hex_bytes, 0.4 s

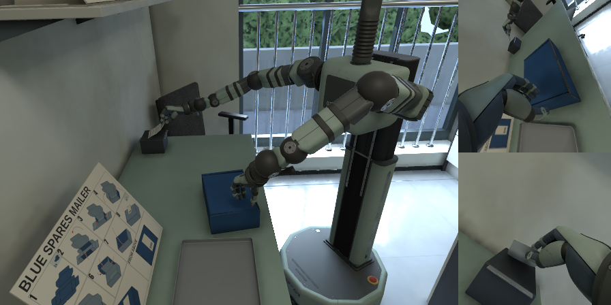R -329 555 1325, -59 72 -36, -77 -64 -2, 0, tips 12 36 103, 14 43 105, 5 37 58, -8 34 52. L 43 559 725, 0 100 0, 58 0 -82, 30, tips 12 -18 105, 17 -60 105, 3 -61 106, -10 -61 102. Base. Camera 693, -1 48 88, 100 2 0

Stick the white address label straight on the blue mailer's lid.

8C38D85E6800800800FFF8037FD80A80380780E8018017D98008007E48088047FB800800800A0F800800800800800800800800800800800800800800800
